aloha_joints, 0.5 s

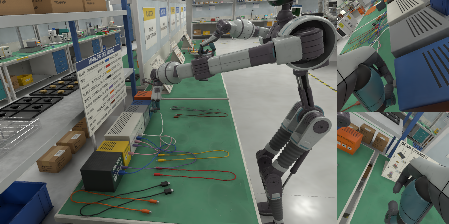R joints 135 106 -106 135 67 -73 41, 469 -496 312, 0 0 -100, 99 -17 0, 10, tips 24 37 133, 26 80 135, 9 54 93. L joints 94 -8 -99 39 65 -108 151, 808 -62 43, 4 4 -100, 20 -98 -3, 0, tips 20 -51 132, 27 -68 136, 9 -56 79. Torso joints 510. Base. Camera 501 1360 675, 14 -90 -40, -99 -13 -5
[1.646, -0.145, -1.726, 0.680, 1.137, -1.883, 2.630, 0.00, 0.020, -0.051, 0.132, 0.027, -0.068, 0.136, 0.009, -0.056, 0.079, 2.354, 1.851, -1.856, 2.352, 1.177, -1.272, 0.716, 0.08, 0.024, 0.037, 0.133, 0.026, 0.080, 0.135, 0.009, 0.054, 0.093, 0.510, 0.000, 0.000, 0.000]

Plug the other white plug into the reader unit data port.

[1.645, -0.128, -1.721, 0.714, 1.133, -1.891, 2.642, 0.00, 0.027, -0.068, 0.122, 0.032, -0.048, 0.123, 0.009, -0.056, 0.079, 2.353, 1.849, -1.857, 2.351, 1.177, -1.271, 0.717, 0.08, 0.024, 0.037, 0.133, 0.026, 0.080, 0.135, 0.009, 0.054, 0.093, 0.510, 0.001, 0.000, 0.000]
